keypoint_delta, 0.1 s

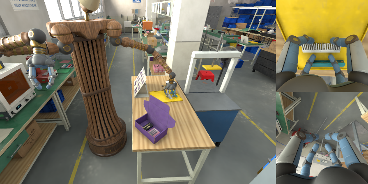R -542 387 661, 8 87 -49, 98 -17 -13, 37, tips 0 -28 179, 28 -1 179, 0 28 178, -28 0 179. L 415 992 1467, 0 100 0, -81 0 58, 79, tips 0 50 179, 49 0 179, 0 -49 179, -49 0 179. Base. Camera 1019, 0 54 84, 100 0 0

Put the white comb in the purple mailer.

R500500500495501501504499500i500500500m500500500r500500500 L500499500504501498496501503t500497500i497500500m500503500r504500500 B500500500
